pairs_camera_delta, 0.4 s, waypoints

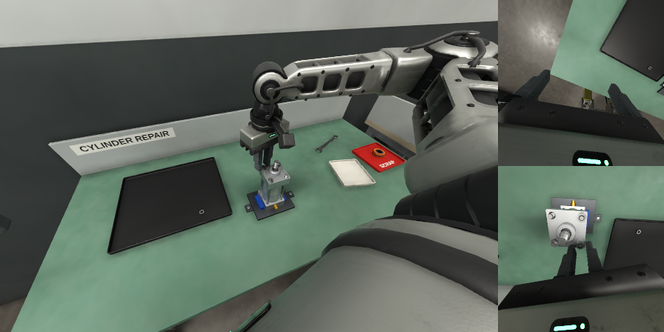R 37 -6 457, 0 71 71, -80 42 -42, 20. L -409 105 213, 0 71 71, 84 -38 39, 110. Base. Head -33 45. Camera 478, 0 -71 -71

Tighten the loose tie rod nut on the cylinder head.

R: position x=-1 y=+3 z=-3 rotation rx=-0.3 ry=-37.0 rz=-37.1 | L: position x=+0 y=+0 z=+0 | base forward=+0 left=+0 turn_left=+0.0 | head pan=+0.1 tilt=+0.0
